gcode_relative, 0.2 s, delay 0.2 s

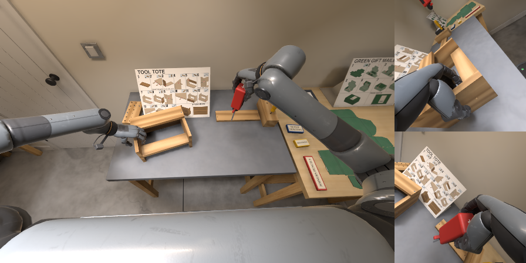R 555 -194 360, 2 0 -100, 96 28 2, 35, tips 7 20 122, 26 71 124, 6 72 124, -14 43 57. L 491 291 109, 0 1 -100, -29 96 0, 44, tips 17 -17 123, 26 -77 125, 6 -77 124, -15 -78 121. Base. Head -2 58. Camera 120 -3 783, 53 -2 -85, -4 -100 0

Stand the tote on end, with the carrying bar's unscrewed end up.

T1 G91 G1 X0.0 Y0.0 Z0.0 A0.0 B0.0 C0.0 S20.3
T2 G91 G1 X0.0 Y0.0 Z0.0 A0.0 B0.0 C0.0 S32.9
T2 M100 (thumb) 0.0 -1.0 0.0
T2 M100 (index) -0.1 2.3 0.0
T2 M100 (middle) 0.0 2.3 0.0
T2 M100 (ring) 0.2 2.7 0.0
